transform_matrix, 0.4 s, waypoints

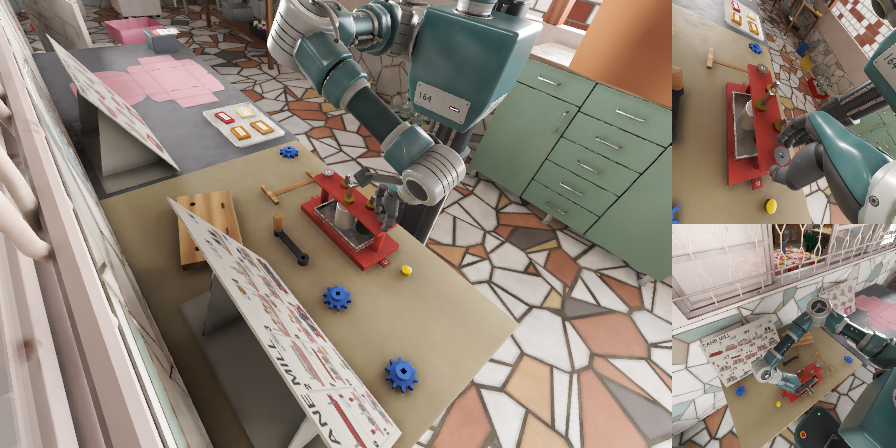R 344 77 122, 0 -1 -100, -71 -71 1, 37, tips 15 21 124, 24 73 125, 6 72 126, -10 40 66, -21 39 60. Base. Camera 821 296 592, -58 -41 -71, -67 74 11
matrix: 0.707 -0.707 0.002 0.344 -0.707 -0.707 -0.011 0.077 0.009 0.007 -1.000 0.122; gripper: 0.037; thumb: 0.015 0.021 0.124; index: 0.024 0.073 0.125; middle: 0.006 0.072 0.126; ring: -0.010 0.040 0.066; little: -0.021 0.039 0.060
base: 0.000 0.000 0.000

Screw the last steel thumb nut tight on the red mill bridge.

matrix: 0.995 -0.103 0.005 0.343 -0.103 -0.995 -0.007 0.078 0.005 0.007 -1.000 0.122; thumb: 0.015 0.020 0.124; ring: -0.010 0.040 0.065
